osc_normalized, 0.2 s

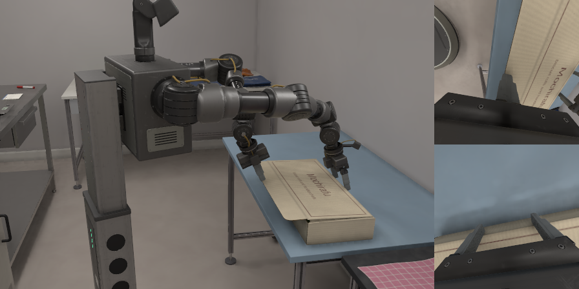R 733 -201 80, 28 -9 -95, -30 -95 0, 100. L 457 -72 101, 37 -12 -92, 88 -28 39, 0. Base. Camera -361 -1350 776, 42 84 -34, 90 -44 -1

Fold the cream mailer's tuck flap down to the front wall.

[0.000, 0.000, 0.000, 0.000, 0.000, 0.000, -0.83, 0.010, 0.001, -0.033, 0.002, 0.008, 0.001, 0.97, 0.000, 0.000, 0.000]
